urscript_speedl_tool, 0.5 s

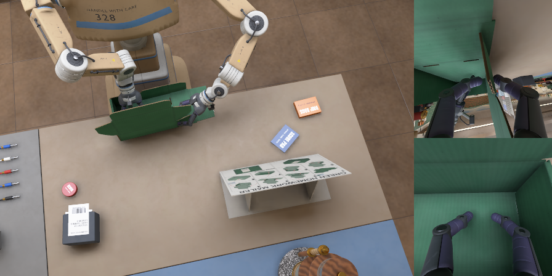R -283 1526 602, 14 80 -58, -98 2 -21, 34, tips 0 -27 148, 0 23 147. L -104 1494 606, -73 63 -28, 28 -11 -95, 19, tips 0 27 144, 0 -9 139. Base. Camera 1545, 1 94 33, 100 -1 0

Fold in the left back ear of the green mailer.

speedl(in_tool([-0.009, 0.000, 0.011, 0.00, 0.00, 0.00]), a=5) # right
rq_move(189) # right
set_thumb([0.000, 0.013, -0.004]) # right
set_index([0.000, -0.006, -0.001]) # right
speedl(in_tool([0.009, 0.007, -0.051, 0.12, 0.08, -0.42]), a=5) # left
rq_move(132) # left
set_thumb([0.000, 0.027, 0.007]) # left
set_index([0.000, -0.044, 0.016]) # left
set_base([0.000, 0.000, 0.000])
